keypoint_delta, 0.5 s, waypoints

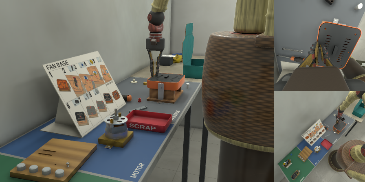R 93 296 1407, -1 100 0, 99 1 -13, 7. Base. Camera 414, 0 27 96, 100 0 0

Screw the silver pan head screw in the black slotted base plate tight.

R503500498517500514487500488 B500500500
